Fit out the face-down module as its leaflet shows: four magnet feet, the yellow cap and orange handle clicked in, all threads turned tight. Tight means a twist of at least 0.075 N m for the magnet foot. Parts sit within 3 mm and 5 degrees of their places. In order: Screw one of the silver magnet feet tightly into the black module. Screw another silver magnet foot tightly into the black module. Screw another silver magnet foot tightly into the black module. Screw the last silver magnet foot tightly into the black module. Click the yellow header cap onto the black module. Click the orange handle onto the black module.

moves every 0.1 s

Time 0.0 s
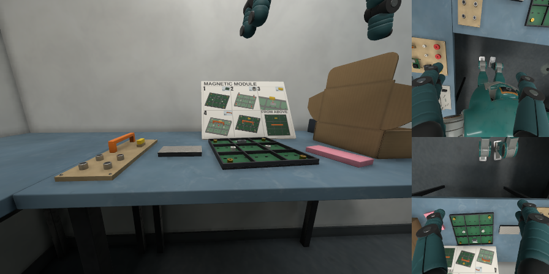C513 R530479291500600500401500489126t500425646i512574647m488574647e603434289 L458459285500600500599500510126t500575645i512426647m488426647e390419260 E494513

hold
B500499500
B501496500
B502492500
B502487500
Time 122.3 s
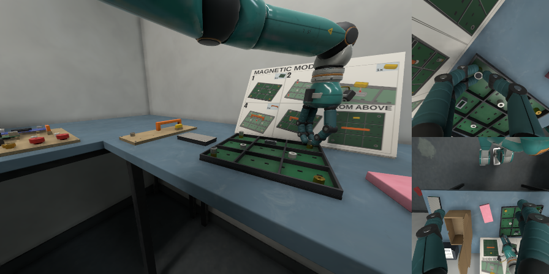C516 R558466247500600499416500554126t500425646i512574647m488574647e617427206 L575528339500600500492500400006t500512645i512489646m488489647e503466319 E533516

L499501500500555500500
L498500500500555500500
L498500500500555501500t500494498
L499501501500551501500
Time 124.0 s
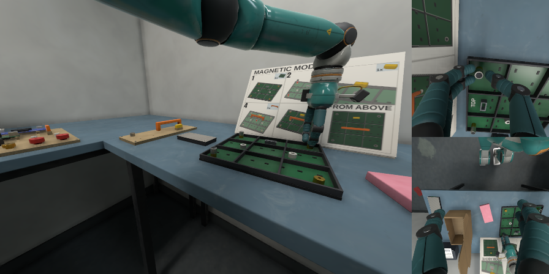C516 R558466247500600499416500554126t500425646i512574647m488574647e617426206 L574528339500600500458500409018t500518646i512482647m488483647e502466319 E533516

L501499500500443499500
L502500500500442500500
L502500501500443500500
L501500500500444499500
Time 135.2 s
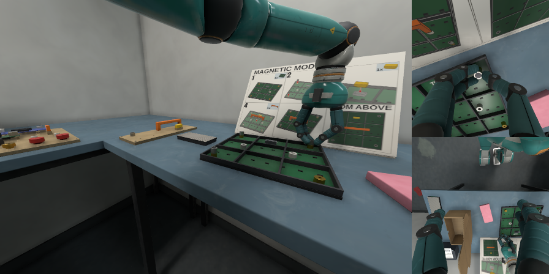C516 R558466247500600499416500554126t500425646i512574647m488574647e617426206 L575528339500600500543500410004t500510644i512489646m488490646e503466318 E533516

L500501499500539500500t500491496i500508497m500507497
L500501500500526500500
L500501500500513500500t500492497i500507497m500506498
Lt500493497
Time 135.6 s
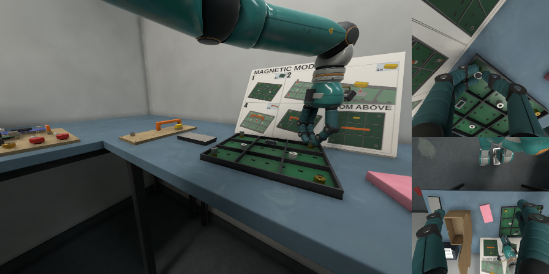C516 R558466247500600499416500554126t500425646i512574647m488574647e617427206 L575528339500600500503500400004t500510644i512489646m488490646e502466319 E533516

Li500506497
hold
Lt500491496i500508497m500507497
Lt500484492i500514494m500513494
L500501500500501500500t500480489i500517492m500516492
L500501500500506500500t500479489i500517492m500516492
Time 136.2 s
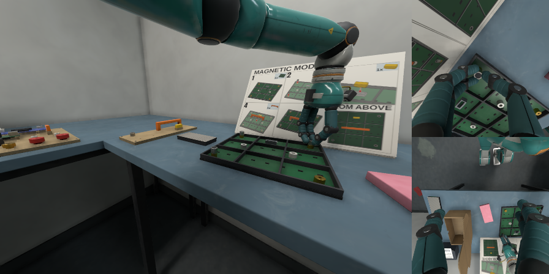C516 R558466247500600499416500554126t500425646i512574647m488574647e617427206 L575528339500600500502500400003t500510644i512490646m488490645e502466319 E533516

L500500500500512501500m500516493
L500500500500518501500
L500501500500524500500
L500501500500531500500
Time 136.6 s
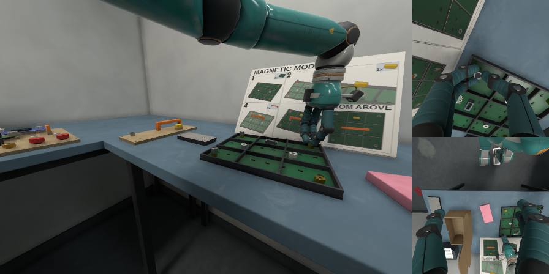C516 R558466247500600499416500554126t500425646i512574647m488574647e617426206 L575528339500600500476500403002t500509644i512490646m488490645e502466319 E533516

L499501500500535500500
L500501500499530500500
L500501500499523500500
L500501500500518500500
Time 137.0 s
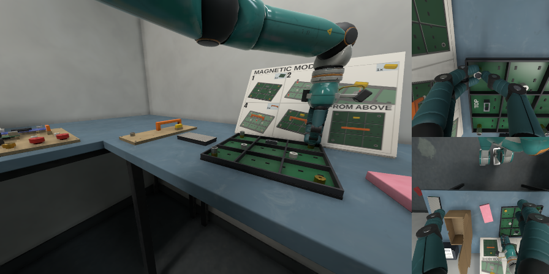C516 R558466247500600499416500554126t500425646i512574647m488574647e617426206 L574528339500600500437500422002t500510644i512490646m488491645e502466319 E533516

L500501500500513500500
L500501500500508500500
L500501500500505500500
hold
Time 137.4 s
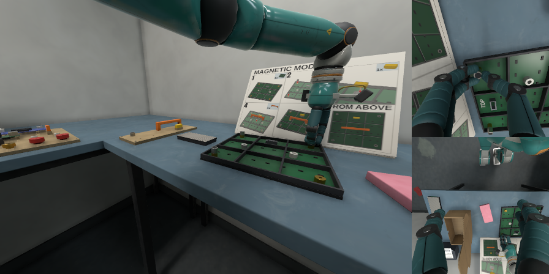C516 R558466247500600499416500554126t500425646i512574647m488574647e618426206 L574528339500600501427501432002t500510644i512489646m488491645e502466319 E533516

hold
Lt500485492i500514494m500511495
Lt500495498i500505499m500504499
L500500500t500501500i500499500m500499500
Lt500502500i500498500m500498500
Lt500503500i500497500m500496500
Lt500504500i500496500m500495500
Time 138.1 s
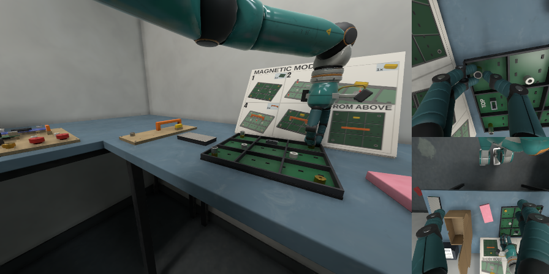C516 R558466247500600499416500554126t500425646i512574647m488574647e617426206 L574528339500600500427501432008t500513644i512485646m488490645e502466319 E533516

Lt500506501i500495500m500492501
Li500495500m500491501
Lt500504501i500498500m500493501
L500500500m500497500
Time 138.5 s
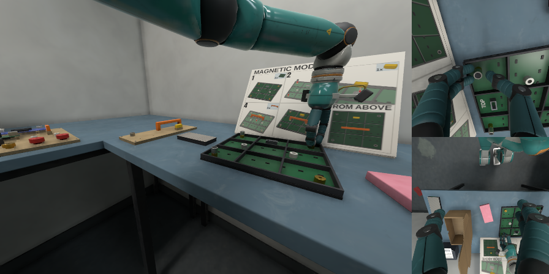C516 R558466247500600499416500554126t500425646i512574647m488574647e617426206 L574528339500600500427500432021t500518645i512481646m488481646e502466319 E533516

Lm500500501
L500499500m500501500
L500497500
L497488500500496500500
L492480500500491500500
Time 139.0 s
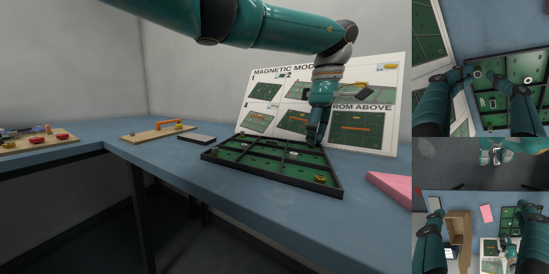C516 R558466247500600499416500554126t500425646i512574647m488574647e617427206 L574526339500600500428500430021t500519646i512481646m488481646e501465320 E533516

L479478503500483500500
L465482506499474500500
L451488510499466500500e449484527
L443492511499462500500
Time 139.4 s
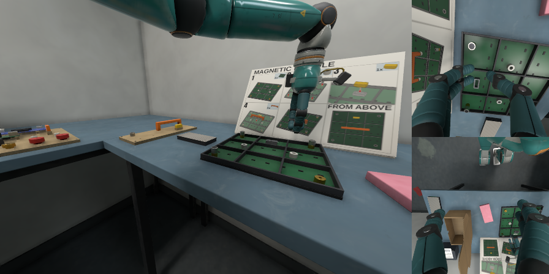C516 R558466247500600499416500554126t500425646i512574647m488574647e617426206 L560519341500600500458500409021t500519646i512481646m488481646e485459329 E533516

L439493513500459500500
L438494513499458500500
L439495513499459500500
L439495514499459501500
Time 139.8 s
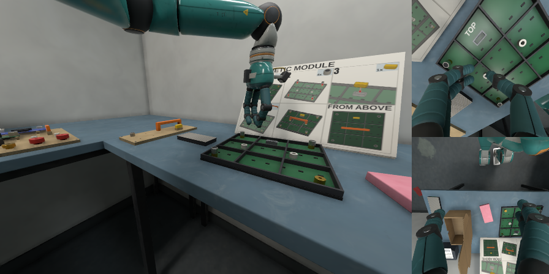C516 R558466247500600499416500554126t500425646i512574647m488574647e617427206 L533516347501600501518501402021t500519646i512481646m488481646e458454336 E533516

L439495514499459501500
L439494514499459500500
L439495514500459500500e446490490
L440495514500459500500
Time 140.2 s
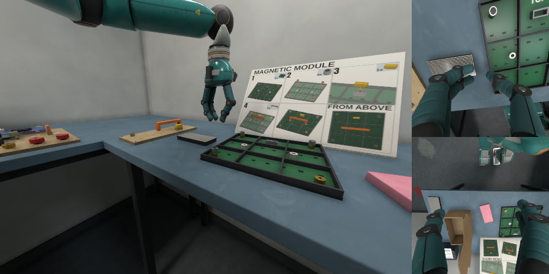C516 R558466247500600499416500554126t500425646i512574647m488574647e617427206 L506514353500600501572500430021t500519646i512481646m488481646e434451334 E533516

L440494513499460500500
L440494514499460501500
L439495514500459501500
L439495514500459500500
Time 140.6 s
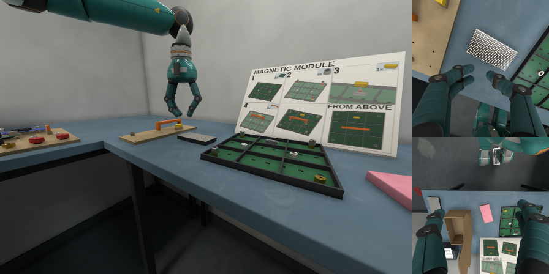C516 R558466247500600499416500554126t500425646i512574647m488574647e617426206 L480511360500600500599500485021t500519646i512481646m488481646e413449326 E533516

L440495513500460500500
L440495513500460500500
L441496514500460501500
L443498513499462501500
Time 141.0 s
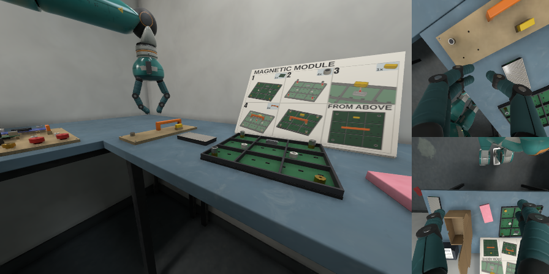C516 R558466247500600499416500554126t500425646i512574647m488574647e617427206 L454509366500600501590500544021t500519646i512481646m488481646e398448315 E533516

L451503511500468500500
L461508508500475500500
L475516506500484501500
L487522503500493501500
